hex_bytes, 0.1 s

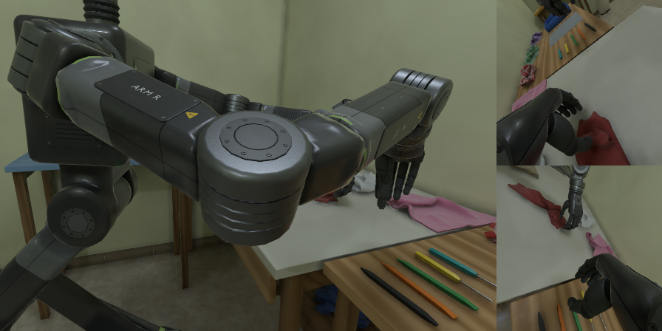R 272 197 520, 0 100 0, 42 0 91, 37, tips 15 21 124, 21 73 125, 4 73 125, -12 73 122, -28 75 109. L 272 299 843, -3 100 6, -45 -7 89, 52, tips 15 -13 124, 21 -80 126, 4 -81 125, -13 -81 121, -27 -83 110. Base. Camera 1139, 1 26 96, 100 -4 0

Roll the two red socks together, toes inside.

8008008008008008009D080080080080080080080080080080080080080080080080080083381480280174B800800800800800800800800800800800800800800800800800800
